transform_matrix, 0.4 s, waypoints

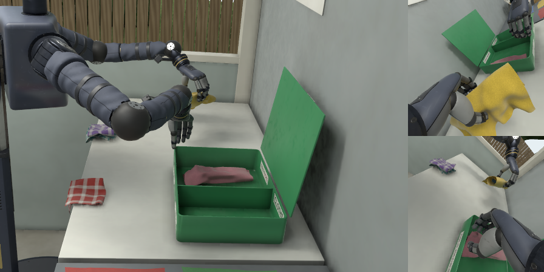R 448 -204 153, 0 0 -100, 45 90 0, 31, tips 15 24 124, 21 70 125, 4 69 125, -13 71 122, -27 72 109. L 647 91 191, 11 -24 -97, -39 89 -26, 49, tips 17 -8 124, 21 -72 125, 4 -72 125, -13 -70 122, -28 -68 109. Base. Camera -145 -1606 832, 41 82 -39, 91 -41 8
right matrix: -0.895 0.445 0.002 0.448 0.445 0.895 -0.002 -0.204 -0.003 -0.001 -1.000 0.153; gripper: 0.031; thumb: 0.015 0.024 0.124; index: 0.021 0.070 0.125; middle: 0.004 0.069 0.125; ring: -0.013 0.071 0.122; little: -0.027 0.072 0.109
left matrix: -0.917 -0.385 0.105 0.647 -0.399 0.885 -0.239 0.091 -0.001 -0.261 -0.965 0.191; gripper: 0.049; thumb: 0.017 -0.008 0.124; index: 0.021 -0.072 0.125; middle: 0.004 -0.072 0.125; ring: -0.013 -0.070 0.122; little: -0.028 -0.068 0.109
base: 0.000 0.000 0.000

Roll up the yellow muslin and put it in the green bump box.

right matrix: -0.895 0.446 0.003 0.447 0.446 0.895 0.000 -0.205 -0.002 0.001 -1.000 0.152; thumb: 0.015 0.025 0.124; little: -0.028 0.072 0.109
left matrix: -0.920 -0.377 0.103 0.646 -0.391 0.889 -0.239 0.089 -0.001 -0.260 -0.966 0.192; gripper: 0.034; thumb: 0.017 -0.034 0.121; index: 0.020 -0.059 0.122; middle: 0.004 -0.064 0.123; ring: -0.012 -0.066 0.121; little: -0.028 -0.067 0.109
base: 0.000 0.000 -0.201
